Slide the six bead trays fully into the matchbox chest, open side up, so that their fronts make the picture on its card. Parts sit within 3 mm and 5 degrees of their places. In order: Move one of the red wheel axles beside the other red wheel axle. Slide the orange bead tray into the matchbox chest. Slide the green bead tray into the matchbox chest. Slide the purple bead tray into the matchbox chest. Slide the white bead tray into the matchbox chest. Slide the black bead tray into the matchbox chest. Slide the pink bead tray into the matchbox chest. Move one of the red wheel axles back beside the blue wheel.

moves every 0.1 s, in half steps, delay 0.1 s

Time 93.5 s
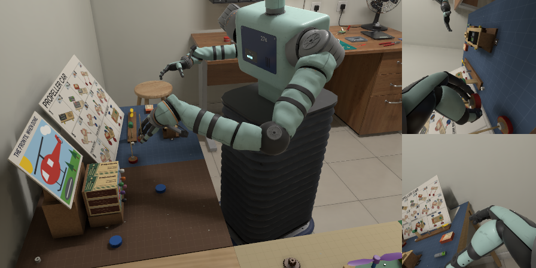C532 R467638599492530405401505510081t513490603i518589604m503590605e566617639 L453641473441581494521507402025t512479604i517441605m504443604e549617432

L527480403500488500500t501491498i500508498
L527496400500488500500
L528508402500488500500t501491498i500509498m500501500
L528514405500488500500
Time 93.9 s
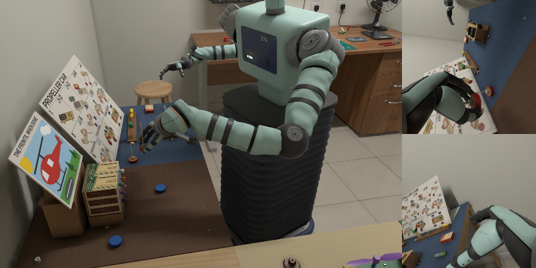C532 R467638599492530405401505510081t513490603i518589604m503590605e566617639 L459638451442581489529508405024t512478604i518441605m504443604e558613423

L525520404500488500500
L525526404500488500500
L526532409500488500500
L524534416499488498500
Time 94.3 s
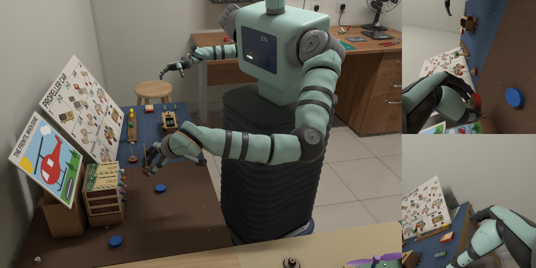C532 R467638599492530405401505510081t513490603i518589604m503590605e566617639 L464644430443581484538508408023t512478604i518441605m504444604e567614419

L522536425499486498500
L516536443498488501500
L511534463498490501500
L508524481500492500500t502490498m500501500
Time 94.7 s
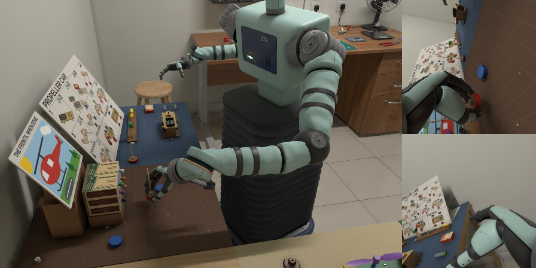C532 R467638599492530405401505510081t513490603i518589604m503590605e566617639 L468653415445581479545508411023t512478604i518441605m504444604e571616419

L503508495
hold
hold
hold
L501504502497500500500
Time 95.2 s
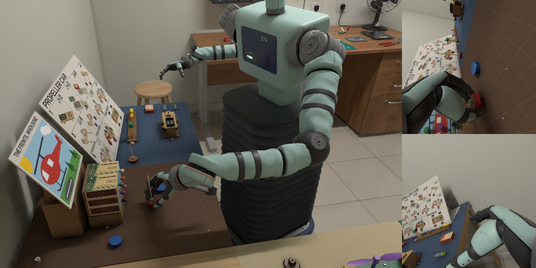C532 R467638599492530405401505510081t513490603i518589604m503590605e566617639 L468655413446581478548508413023t512478604i518441605m504444605e571617420

L500510503
L500508503
L501504502t502493499i499507499
Lt501498500i500502500
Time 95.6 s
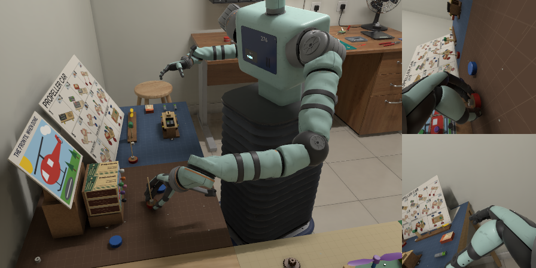C532 R467638599492530405401505510081t513490603i518589604m503590605e566617639 L468657413446581477548507412023t512478604i518441605m504444605e571618420

Lt500501500i500499500m500499500
Li500499500m500498500
Lt500502500i500498500m500497500
Lt500502500i500498500m500497501
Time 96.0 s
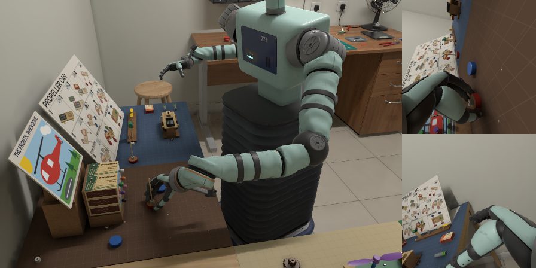C532 R467638599492530405401505510081t513490603i518589604m503590605e566617639 L468657413446581477548507412026t512480604i518439606m504443604e571618420

Lt500506500i500494500m500493501
Lt500509500i500489499m500490500
Li500489499
Li500496500m500495500
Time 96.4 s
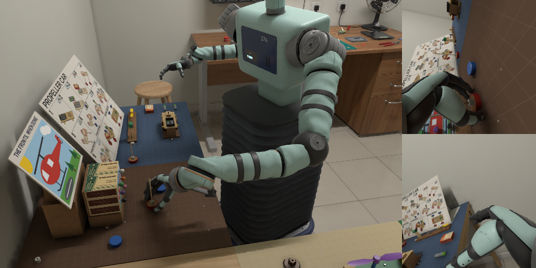C532 R467638599492530405401505510081t513490603i518589604m503590605e566617639 L468657413446581477548507412041t512487604i518431605m504435605e571618420

Li500502500
hold
L503494500t500502500i500501500m500499500
L511484504
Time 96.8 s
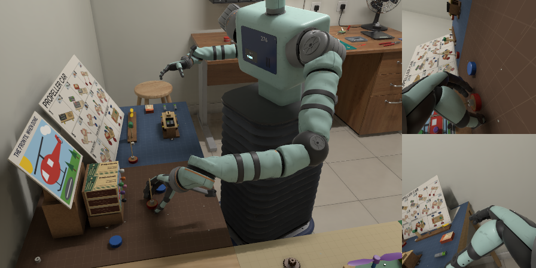C532 R467638599492530405401505510081t513490603i518589604m503590605e566617639 L468657413446581477548507412046t512490604i518431605m504432605e571618420

L519474508t500503500i500498500m500497500
L524462511
L529456513i500498500m500497500
L531454513t500504500i500496500m500496500
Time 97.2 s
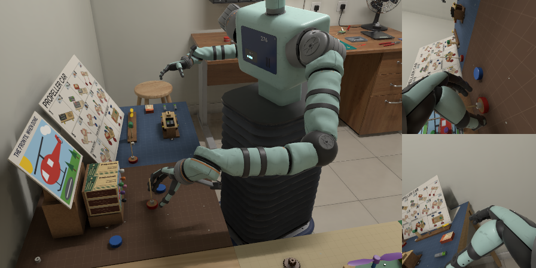C532 R467638599492530405401505510081t513490603i518589604m503590605e566617639 L472651415446581476548507413051t512492604i518429605m504429605e575616418

L534452513t500502500i500498500m500498500
L548450518t500506500i500495500m500495500
L562450519t501502500i500498500m500498500
L568452520t501507500i499494500m500494500
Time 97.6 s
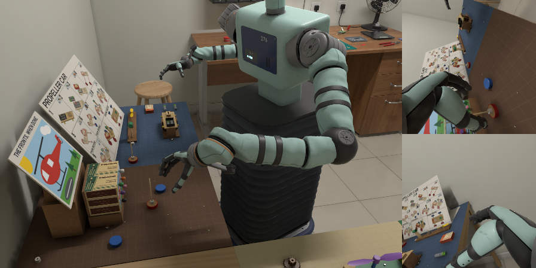C532 R467638599492530405401505510081t513490603i518589604m503590605e566617639 L482641419446580476548507413059t512496605i518425605m503425605e585612414

L565454519t500502500i499498500m500498500
L555458517t500507500i500493500m500493500
L545466515t500502500i500498500m500497500
L532476510t500506500i500495500m500494500
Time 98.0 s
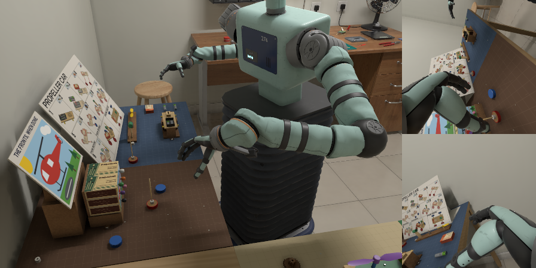C532 R467638599492530405401505510081t513490603i518589604m503590605e566617639 L495631422446580476548507413071t513502605i518419605m503419605e599604411

L518484506i500496500m500496500
L508492504
hold
hold
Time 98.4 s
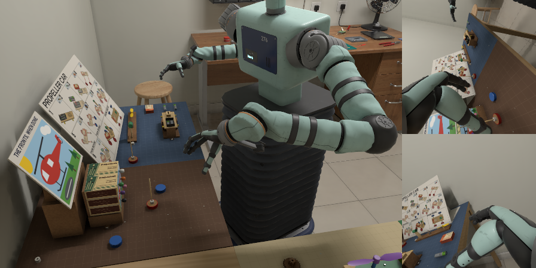C532 R467638599492530405401505510081t513490603i518589604m503590605e566617639 L498629423446581477548507413080t513507604i518414605m503415605e603601410

hold
hold
hold
hold
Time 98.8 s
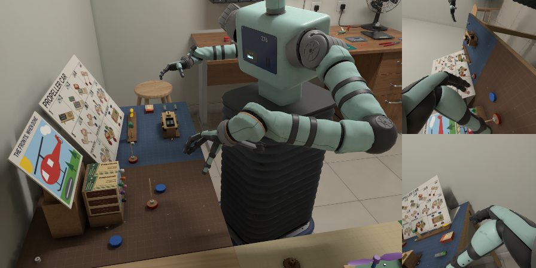C532 R467638599492530405401505510081t513490603i518589604m503590605e566617639 L498629423446581477548507412080t513507604i518414605m503415605e603601410

hold
hold
hold
hold
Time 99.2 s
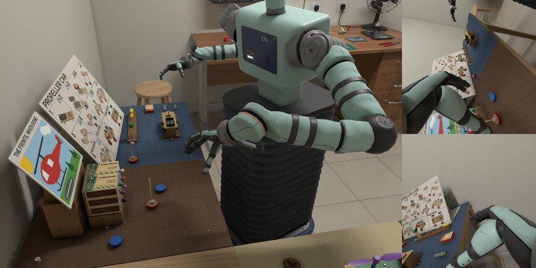C532 R467638599492530405401505510081t513490603i518589604m503590605e566617639 L498629423446581477548507412080t513507604i518414605m503415605e603601410

done
